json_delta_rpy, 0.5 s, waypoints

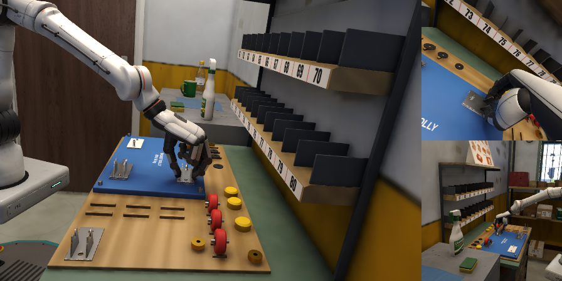R 665 76 58, 10 3 -99, 96 27 10, 26, tips 22 42 176, 33 89 178, 9 90 178, -14 61 79, -31 59 72. Base. Camera 888 -692 423, -20 93 -31, 96 24 12

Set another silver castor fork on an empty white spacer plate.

{"arm": {"position": {"x": 0.5, "y": -4.9, "z": 27.3}, "rotation": {"roll": 0.2, "pitch": -0.4, "yaw": -0.5}, "grip": 0.30, "thumb": {"thumb_x": -0.2, "thumb_y": -9.1, "thumb_z": 0.1}, "index": {"index_x": 0.1, "index_y": 10.7, "index_z": 0.2}, "middle": {"middle_x": 0.1, "middle_y": 9.9, "middle_z": 0.1}, "ring": {"ring_x": 0.0, "ring_y": -2.0, "ring_z": 5.0}, "little": {"little_x": 1.0, "little_y": -2.0, "little_z": 3.0}}, "base": {"forward": -0.1, "left": -0.1, "turn_left": 0.0}}
